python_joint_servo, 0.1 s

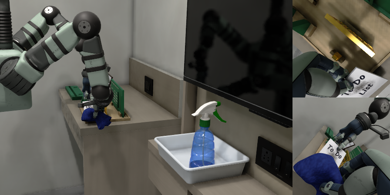R joints 137 22 -17 129 -60 -13 -90, 382 -122 85, 8 43 -90, 26 86 44, 10, tips 23 18 105, 19 42 106, 3 38 105, -10 38 102. L joints 136 12 46 113 36 -34 90, 407 24 90, -17 -69 -71, -6 -71 70, 0, tips 13 -33 105, 21 -43 106, 5 -45 106, -8 -36 47. Torso joints 614. Base. Camera -69 -1418 507, 45 86 -25, 89 -46 2
right.servo_j([2.393, 0.390, -0.301, 2.255, -1.039, -0.234, -1.575])
right.gripper.move(0.010)
right.move_thumb(0.023, 0.018, 0.105)
right.move_index(0.019, 0.042, 0.106)
right.move_middle(0.003, 0.038, 0.105)
right.move_ring(-0.010, 0.038, 0.102)
left.servo_j([2.366, 0.218, 0.799, 1.965, 0.624, -0.601, 1.575])
left.gripper.move(0.000)
left.move_thumb(0.013, -0.033, 0.105)
left.move_index(0.021, -0.043, 0.106)
left.move_middle(0.005, -0.045, 0.106)
left.move_ring(-0.008, -0.036, 0.047)
torso.move(0.614)
base.move(0.000, 0.000, 0.000)

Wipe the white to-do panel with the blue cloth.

right.servo_j([2.305, 0.374, -0.220, 2.224, -1.089, -0.214, -1.615])
right.gripper.move(0.000)
right.move_thumb(0.015, 0.044, 0.097)
right.move_index(0.016, 0.027, 0.099)
right.move_middle(0.004, 0.032, 0.102)
left.servo_j([2.360, 0.218, 0.796, 1.968, 0.619, -0.590, 1.568])
left.move_thumb(0.016, -0.045, 0.101)
left.move_index(0.018, -0.037, 0.104)
left.move_middle(0.005, -0.041, 0.104)
torso.move(0.613)
